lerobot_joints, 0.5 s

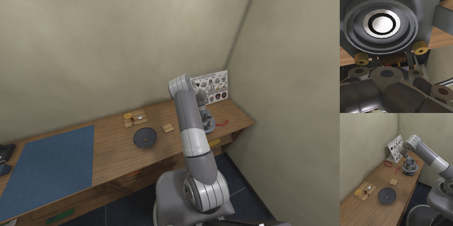R joints -5 60 -36 91 -14 81 40, 455 -249 75, -59 -14 -79, 0 -99 17, 7, tips 0 -27 164, 30 -54 61, 0 4 173, -30 -55 58. Torso joints 818. Base. Camera 17 141 864, 64 -13 -75, -20 -98 0
{"j1.pos": -4.6, "j2.pos": 59.6, "j3.pos": -36.1, "j4.pos": 90.7, "j5.pos": -13.7, "j6.pos": 80.8, "j7.pos": 39.6, "grip.pos": 5, "thumb_x.pos": 0.0, "thumb_y.pos": -26.8, "thumb_z.pos": 164.5, "index_x.pos": 30.3, "index_y.pos": -53.8, "index_z.pos": 61.3, "middle_x.pos": 0.0, "middle_y.pos": 3.7, "middle_z.pos": 172.8, "ring_x.pos": -30.3, "ring_y.pos": -55.4, "ring_z.pos": 58.4, "t1.pos": 817.7, "forward.pos": 0.0, "left.pos": 0.0, "turn_left.pos": 0.0}

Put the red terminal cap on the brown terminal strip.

{"j1.pos": -4.7, "j2.pos": 59.6, "j3.pos": -36.1, "j4.pos": 91.0, "j5.pos": -13.6, "j6.pos": 80.5, "j7.pos": 39.8, "grip.pos": 6, "thumb_x.pos": 0.0, "thumb_y.pos": -30.3, "thumb_z.pos": 166.9, "index_x.pos": 30.3, "index_y.pos": -53.8, "index_z.pos": 60.3, "middle_x.pos": 0.0, "middle_y.pos": 2.0, "middle_z.pos": 173.1, "ring_x.pos": -30.3, "ring_y.pos": -54.3, "ring_z.pos": 58.2, "t1.pos": 817.6, "forward.pos": 0.1, "left.pos": 0.0, "turn_left.pos": 0.0}
